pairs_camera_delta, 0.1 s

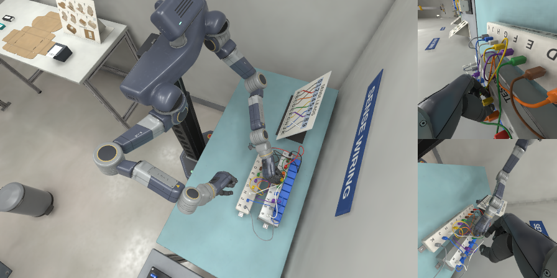R 91 197 915, 65 47 60, 27 -88 40, 9, tips 15 30 124, 15 65 125, 6 43 74, -10 40 66, -21 39 60. L 344 193 1101, 81 51 29, 44 -85 28, 4, tips 16 -34 124, 15 -63 125, 7 -43 71, -10 -40 63, -22 -40 56. Base. Camera 1222, -12 -43 -89

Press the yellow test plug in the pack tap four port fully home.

R: position x=-1 y=+0 z=+0 grip=+1 thumb thumb_x=+0 thumb_y=+0 thumb_z=+0 index index_x=+0 index_y=+1 index_z=+0 middle middle_x=+0 middle_y=+0 middle_z=+0 ring ring_x=+0 ring_y=+0 ring_z=+0 little little_x=+0 little_y=+0 little_z=+1 | L: position x=+0 y=+0 z=+1 rotation rx=+0.1 ry=+0.0 rz=+0.0 grip=+8 thumb thumb_x=+0 thumb_y=+7 thumb_z=+1 index index_x=+0 index_y=-1 index_z=+0 middle middle_x=+0 middle_y=+0 middle_z=+2 ring ring_x=+0 ring_y=+0 ring_z=+2 little little_x=+0 little_y=+0 little_z=+2 | base forward=+0 left=+0 turn_left=+0.0
